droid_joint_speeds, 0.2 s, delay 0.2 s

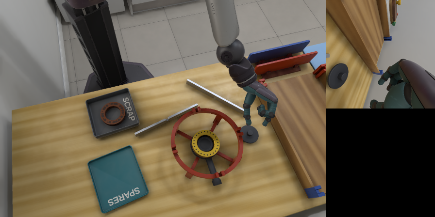R joints -36 72 -29 76 6 -19 -33, 752 154 125, 58 -49 -66, 64 76 0, 21, tips 15 21 124, 15 71 125, 6 44 74, -10 41 66, -21 39 60. Torso joints 871. Camera 783 -243 807, -33 25 -91, 61 79 0

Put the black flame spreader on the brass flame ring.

[0.00, 0.08, -0.02, -0.06, 0.05, -0.01, 0.00, 0.81, -0.005, -0.066, 0.015, -0.008, 0.069, 0.016, 0.000, -0.001, 0.017, 0.000, -0.006, 0.015, -0.004, 0.000, 0.010, 0.000]
